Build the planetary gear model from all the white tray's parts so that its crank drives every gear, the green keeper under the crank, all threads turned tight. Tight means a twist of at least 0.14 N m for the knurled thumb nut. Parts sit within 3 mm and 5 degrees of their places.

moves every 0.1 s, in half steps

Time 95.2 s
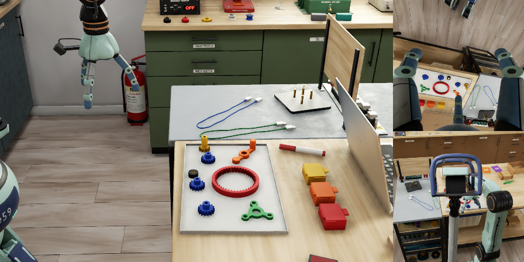C529 R442615528499600501527500596142t500418647i571541647m429541647e360530513

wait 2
R499500497 B500500501
R500500496 B500501503
R499500493500502500500 B500501504
R500500491 B500502505
R499500488500502500500 B501502506
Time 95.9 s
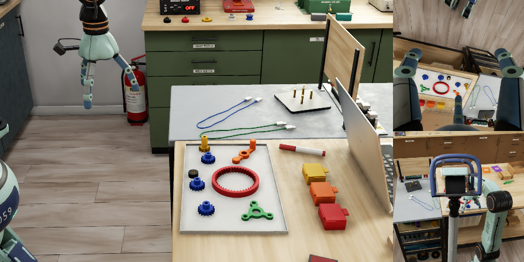C529 R442615528499600501527500596142t500418647i571541647m429541647e360529514

R499500488500504500500 B501502507
R500500487500504500500 B501502508
R497500483500504500500 B500503509
R498500481500504500500 B500503510
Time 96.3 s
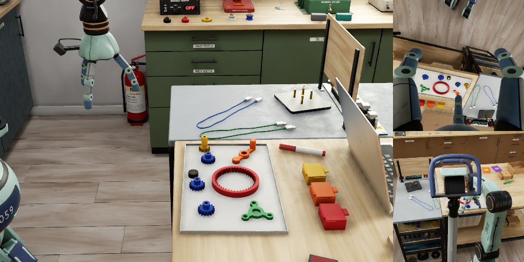C529 R442615528499600501527499596142t500418647i571541647m429541647e359529515

R498500481500504500500 B501504512
R497500479500506500500 B501504513
R499500475498506499500 B501504514
R497500474498506499500 B501504514
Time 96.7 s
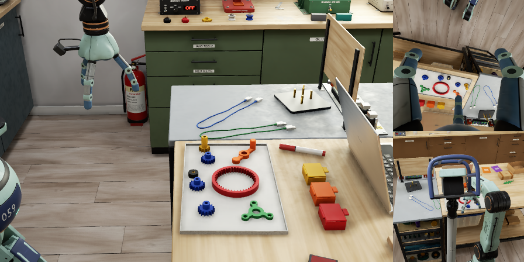C529 R442615528500600501527499596142t500418647i571541647m429541647e359529516

R495500473500506500500 B501505515
R498500472499506502500 B501506516
R499500470499506502500 B501506518
R498500468500508500500 B502505519
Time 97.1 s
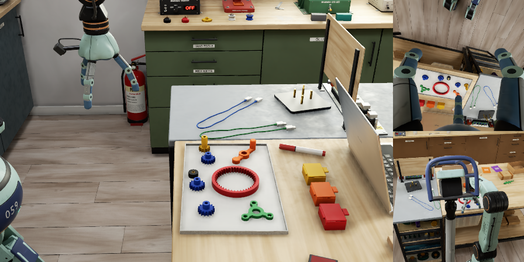C529 R442615528499600501527500596142t500418647i571541647m429541647e359529519

R495500466500508500500 B502505519
R495500464500508500500 B501506519
R496500467498508499500 B501507520
R495500466498508499500 B501507521
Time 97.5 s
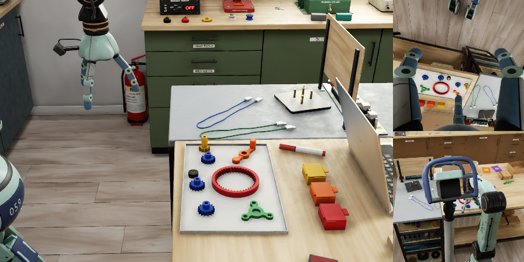C529 R442615528500600501527499596142t500418647i571541647m429541647e359529522

R496500462500508500500 B502507522
R498500459500508500500 B502507523
R497500461497510501500 B501507523
R495500462497510501500 B501507523
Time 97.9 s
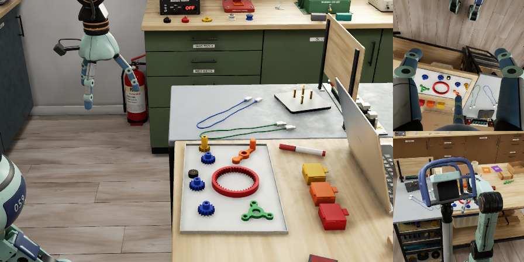C529 R443615528500600501527499596142t500418647i571541647m429541647e359529526

R494500459500510500500 B502507523
R496500458500510500500 B502507524
R497500456500510500500 B502508525
R495500457498508499500 B501508525
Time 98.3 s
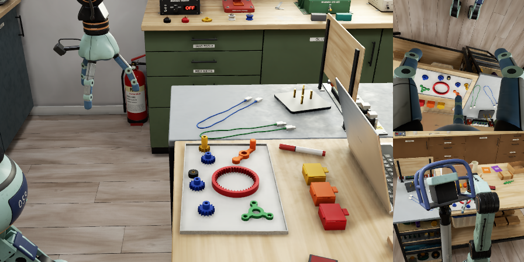C529 R442615528500600501527499596142t500418647i571541647m429541647e359529530

R494500459498510499500 B501508524
R495500457499510502500 B502508525
R497500456499510502500 B502507525
R499500457500510500500 B502507525
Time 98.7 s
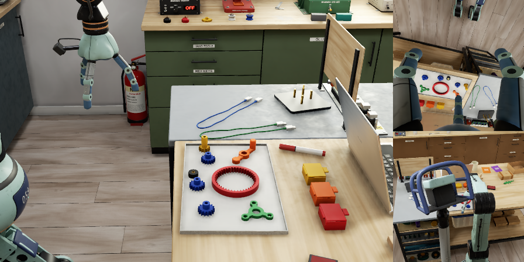C529 R442615528499600501527499596142t500418647i571541647m429541647e359529534

R495500457498510499500 B502508525
R494500459498510499500 B501508525
R495500460500510500500 B501508525
R495500457499510502500 B502508524
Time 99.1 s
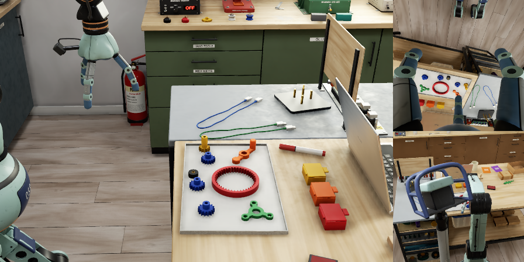C529 R442615529500600501527499596142t500418647i571541647m429541647e359529539

R495500455497510501500 B502507524
R498500459498508499500 B501507524
R495500460500508500500 B501507523
R495500462500510500500 B502507523
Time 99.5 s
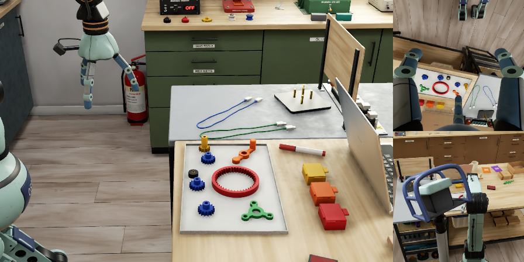C529 R442615528500600501526499596142t500418647i571541647m429541647e360529543

R496500462500510500500 B502507523
R498500463497508501500 B502507522
R496500462497508501500 B501507521
R495500464500508500500 B501507520
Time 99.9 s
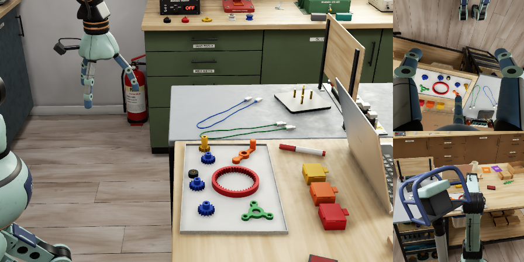C529 R442615528499600501527500596142t500418647i571541647m429541647e361529547

R496500467500508500500 B501506520
R498500468500508500500 B501506519
R498500468500506500500 B501505518
R495500469498506499500 B502505518
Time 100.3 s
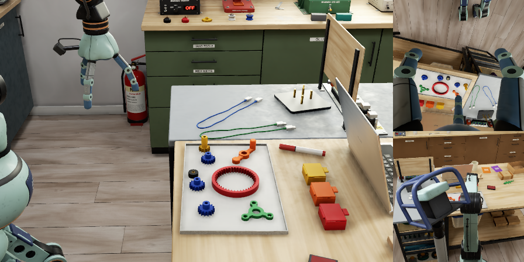C529 R442615528499600501526499596142t500418647i571541647m429541647e361529549

R496500471498508499500 B502505517
R500500473500506500500 B501505516
R499500475499506502500 B501505514
R496500476499506502500 B501505514
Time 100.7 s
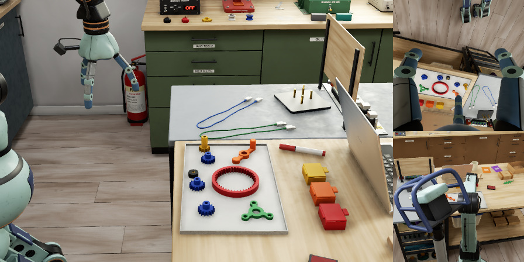C529 R442615529499600501526499596142t500418647i571541647m429541647e362530552

R497500479498504499500 B501504513
R499500479498504499500 B500503512
R498500481500504500500 B500503511
R497500483500504500500 B501503510
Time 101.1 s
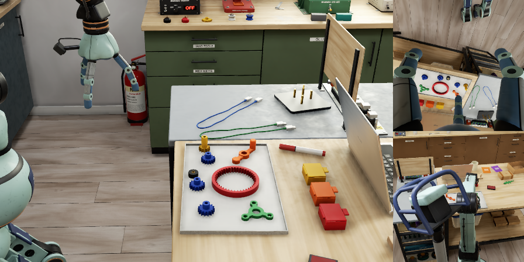C529 R442615529499600501526499597142t500418647i571541647m429541647e362530553

R498500486500504500500 B501503508
R501500489 B501503507
R499500488500502500500 B500502506
R498500490 B500501505
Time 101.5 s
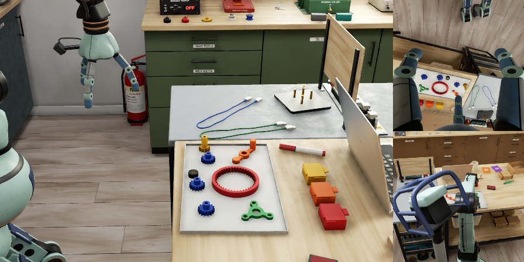C529 R442615529499600501526499597142t500418647i571541647m429541647e363530555

R499500493500502500500 B500501504
R500500496 B500501503
R501500498
R500500496500502500500
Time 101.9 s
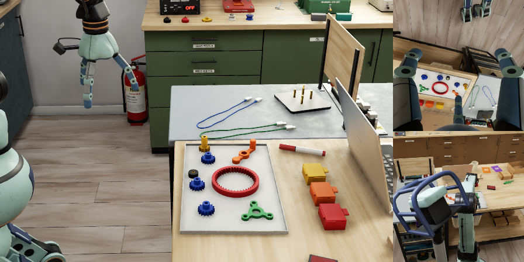C529 R442615529500600501526499597142t500418647i571541647m429541647e363530555

R499500493 B501500501
R497500492500502500500 B502501502
R497500492 B502501503
R496500491 B503501503
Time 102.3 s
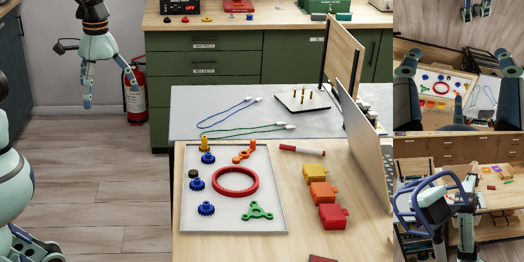C529 R442615528500600501527499596142t500418647i571541647m429541647e363530555

R493500487500502500500 B504502504
R493500487 B504502505
R493500487500502500500 B505503506
R491500482500504500500 B506503506
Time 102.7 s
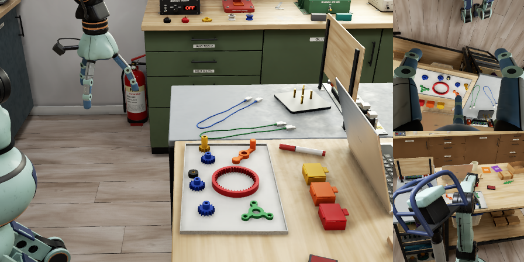C529 R442615528500600501527499596142t500418647i571541647m429541647e364530558

R490500479 B506503507
R489500477497504501500 B506503508
R487500476 B507504509
R486500475500504500500 B508504510
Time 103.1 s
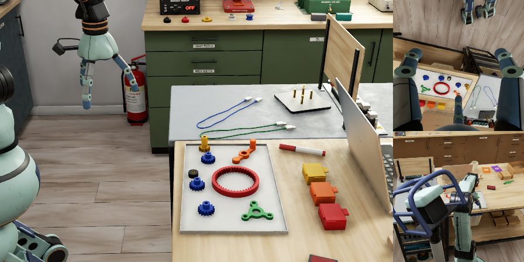C529 R442615528499600500527500596142t500418647i571541647m429541647e365530561

R487500473500504500500 B509505511
R484500470500504500500 B510505511
R483500467500504500500 B510505512
R483500467499506502500 B511505512
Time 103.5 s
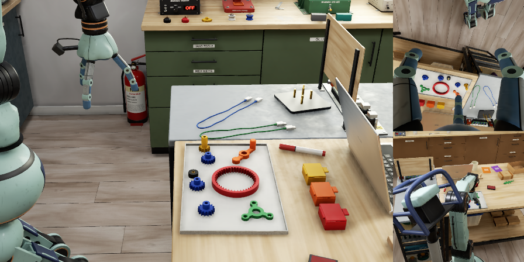C529 R442615528500600501527499596142t500418647i571541647m429541647e367530565

R482500464499506502500 B511506513
R480500463498506499500 B512506513
R478500462498506499500 B512506514
R479500461499506502500 B512506515
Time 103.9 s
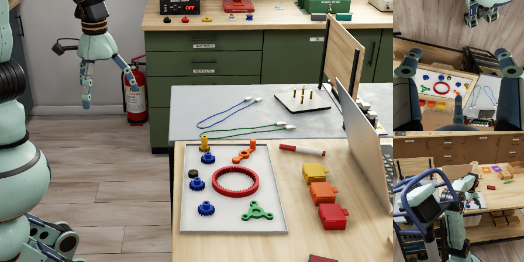C529 R442615528500600501527499596142t500418647i571541647m429541647e370530571

R478500458499506502500 B513507516
R479500456500506500500 B514507516
R478500458500506500500 B514507516
R478500455499506502500 B514507516
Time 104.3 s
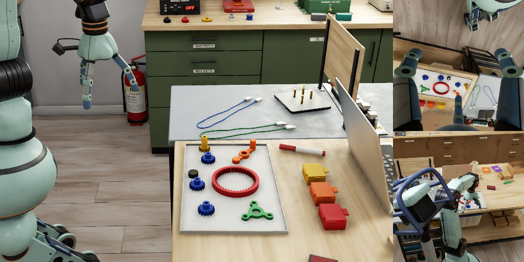C529 R442615528500600501527499596142t500418647i571541647m429541647e374530576

R476500454497506501500 B514507517
R476500454498506499500 B514507517
R474500454500508500500 B514508517
R475500452499508502500 B515508518
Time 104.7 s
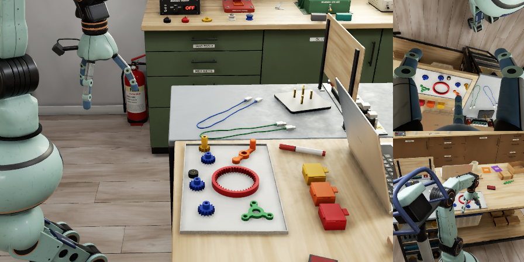C529 R442615527500600501527499596142t500418647i571541647m429541647e379530582

R475500452499506502500 B516508518
R475500452497506501500 B515508518
R475500452497508501500 B515508518
R473500451500508500500 B516508518
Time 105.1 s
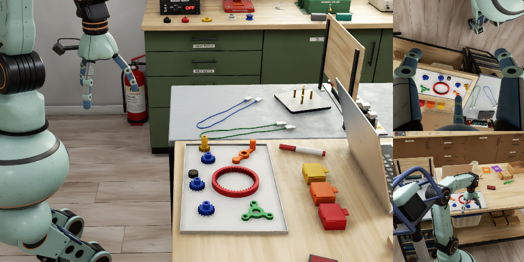C529 R442615527500600501527500596142t500418647i571541647m429541647e383530587

R473502451500508500500 B516508518
R475500452499506502500 B515508519
R475500452499506502500 B515508518
R474500449500508500500 B515508518
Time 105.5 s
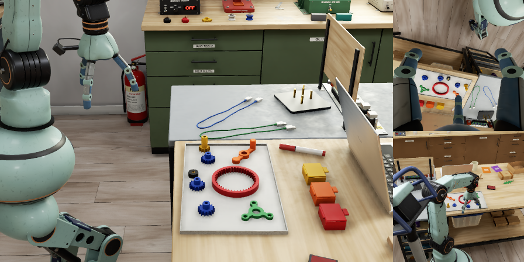C529 R442615528499600501526499596142t500418647i571541647m429541647e388530591

R475500452498508499500 B516508518
R476500454497508501500 B515507518
R474500454499506502500 B515507518
R475500452500506500500 B515508517
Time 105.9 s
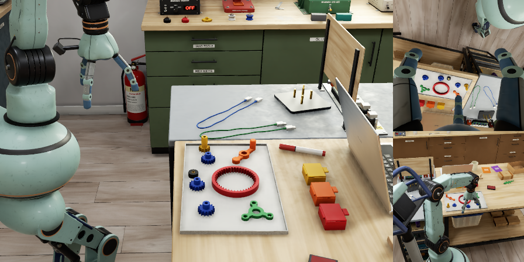C529 R443615527500600501527499596142t500418647i571541647m429541647e392530594

R477500453500506500500 B515508517
R477500457497506501500 B514507517
R477500457499506502500 B513507516
R478500455500508500500 B513507516
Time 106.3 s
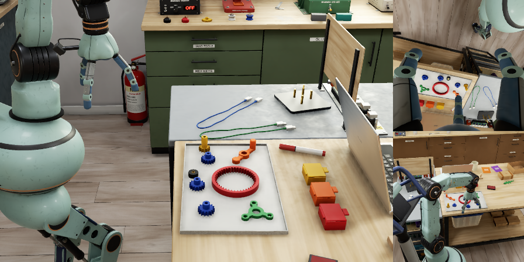C529 R443615528499600501526499597142t500418647i571541647m429541647e396531597

R477500457500506500500 B513507515
R479500461497506501500 B513506515
R481500462497506501500 B513506514
R481500462500506500500 B512506514
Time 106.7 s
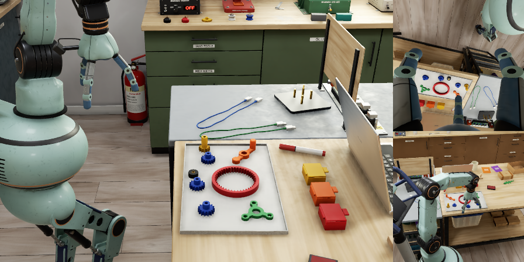C529 R443615527500600500526500596142t500418647i571541647m429541647e398531599

R482500464500506500500 B511506513
R481500466 B510506513
R483500467500504500500 B510505512
R484500470500506500500 B510505511
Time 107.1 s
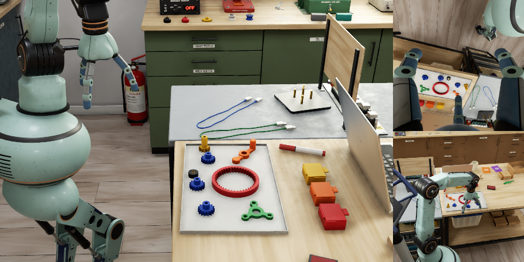C529 R443615527500600501526499597142t500418647i571541647m429541647e400532600

R486502471 B509505511
R487500473499504502500 B509504510
R487500476 B508504509
R489500477500504500500 B507504509
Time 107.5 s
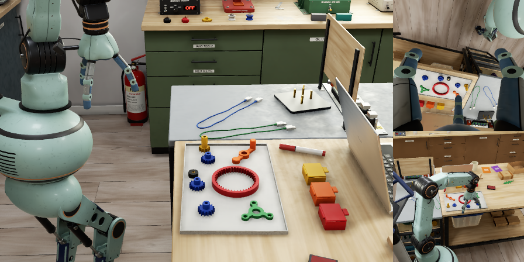C529 R443615527499600501526499596142t500418647i571541647m429541647e402533601

R490500479 B506503508
R489500481498502499500 B506503507
R493500483 B505502506
R494500486500502500500 B505502505
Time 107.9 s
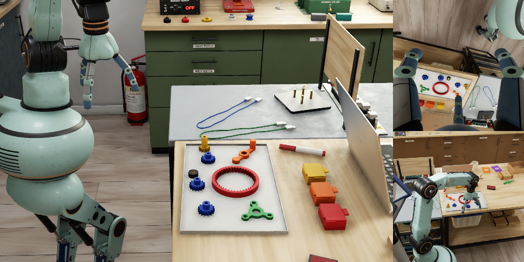C529 R443615528500600500526500597142t500418647i571541647m429541647e402533602

R495500488 B504502504
R496500491500502500500 B503502504
R495500493 B502501503
hold
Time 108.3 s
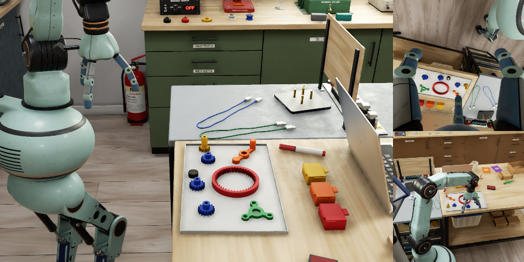C529 R443615528500600501526499597142t500418647i571541647m429541647e403533602

R500500496 B501500501
R499500497
hold
hold
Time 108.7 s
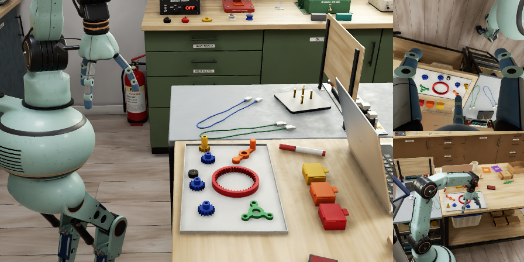C529 R443615528500600501526500597142t500418647i571541647m429541647e403533602

hold
R514508507t500505500i495497500m505497500
R532520516498500499500t500512500i490494500m510494500
R555532525i490494500m510494500
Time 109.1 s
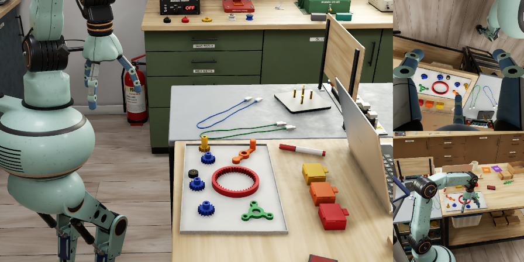C529 R446617529500600500526500597136t500424647i566538647m434538647e404534602

R573542534t500509499i491495499m509495499
R590552543t500506500i491495500m509495500
R601558548t500506500i490495500m510495500
R605562550t500506500i490494500m510494500
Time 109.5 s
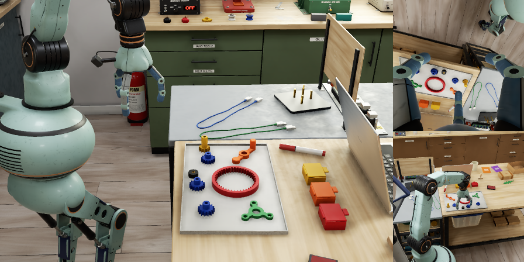C529 R465628538499600500526500597111t500434647i554531647m446531647e413536601

R607562549t500507500i490494500m510494500
R607562549t500507500i490494500m510494500
R605560550t500508500i490494500m510494500
R596556545t500508500i490494500m510494500
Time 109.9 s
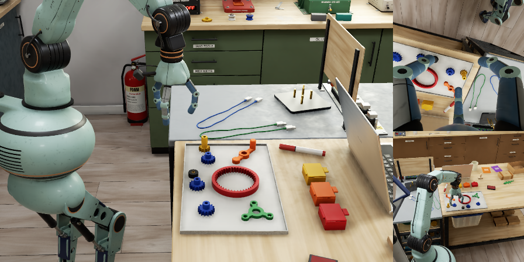C529 R488641549499600500526501597087t500443647i542524647m458524647e427544600

R587550541t500509500i490494500m510494500
R574542535t500509500i489494500m511494500
R560534528t500511500i489494500m511494500
R544524520t500512500i489494500m511494500
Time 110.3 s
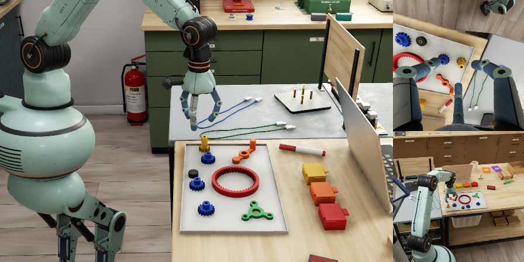C529 R504651557499600500526501597061t500454647i530517647m470517647e438551600

R530516512t500512500i490494500m510494500
R514510507t500512500i495497500m505497500
Rt500512500i496498500m504498500
Rt500507500i498499499m502499499
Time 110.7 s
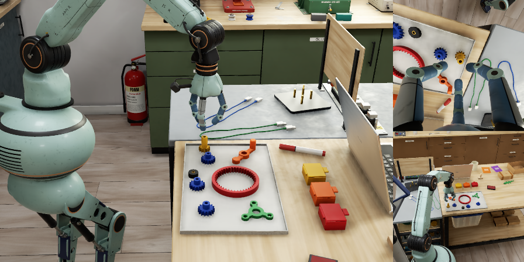C529 R508654559499600500526500597038t500469647i522513647m478513647e441554600

Rt500506498i489494496m511494496
Rt500505500i499499500m501499500
Rt500506498i493496497m507496497
Rt500502501i504502502m496502502
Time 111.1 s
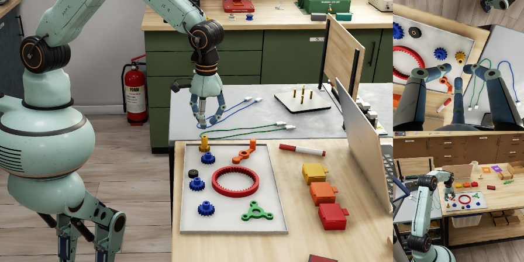C529 R508653559500600500526500597025t500476646i516509645m484509645e441554600

hold
R500502500
R499512502
R496526504
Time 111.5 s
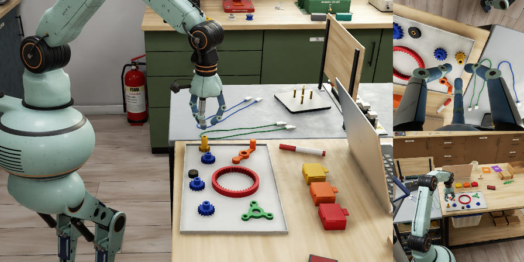C529 R508654559500600500526500597029t500477647i519511647m481511647e441554599

R495542506
R496552504
R499552502
R499544502
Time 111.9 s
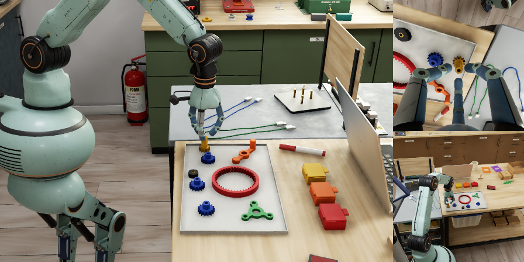C529 R507665560499600500526500597029t500477647i519511647m481511647e444557599

R499534502
R500522500
R500512500
hold
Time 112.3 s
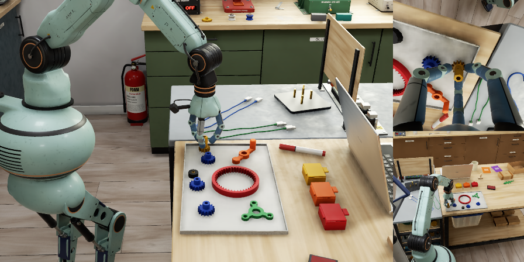C529 R507670560500600500526500597029t500477647i519511647m481511647e446559598

hold
hold
Rt500505500i495497500m505497500
hold
Rt500505500i495497500m505497500
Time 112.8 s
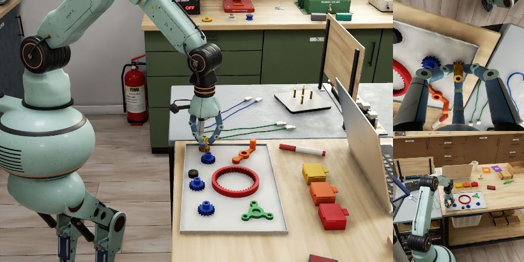C529 R507670560500600500526500597023t500480647i516509647m484509647e446559598

Rt500505500i495497500m505497500
Rt500505500i495497500m505497500
Rt500505500i495497500m505497500
Rt500502499i496498498m504498498
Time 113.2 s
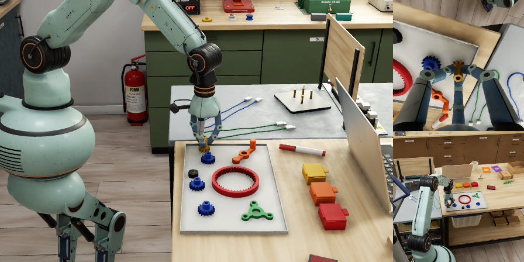C529 R507670560500600500526500597014t500485648i513507648m487507648e446559598

Rt500506496i491495494m509495494
Rt500511494i486492491m515492491
Rt500512494i484491490m516491490
Ri485492491
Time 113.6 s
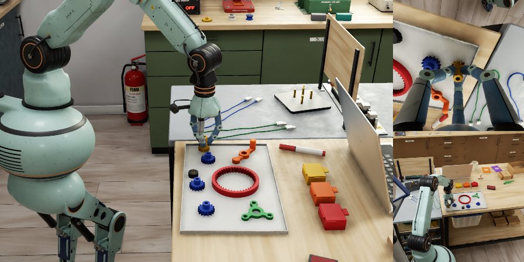C529 R507670560500600500526500597011t500486646i511507646m488506647e446559598

hold
Ri486491491m515492491
hold
hold
R500484500
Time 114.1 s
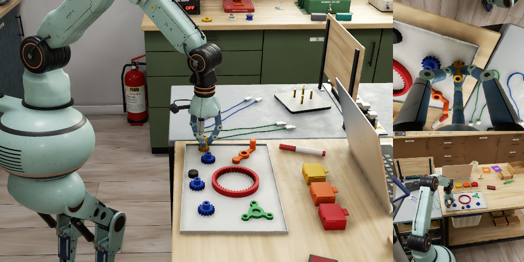C529 R507670560500600500526500597011t500486646i511506646m488506647e446559598

R500464500501502498500
R499442497501514498500
R496426489500530500500
R485422463500540500500
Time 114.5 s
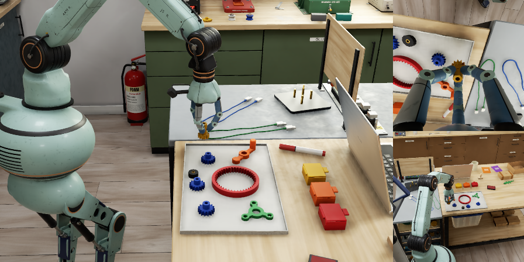C529 R507658559500600500536500593011t500486646i511506646m488506647e441554599

R471430432500546500500
R459458408500550500500
R454486399499552502500
R459498403499554502500
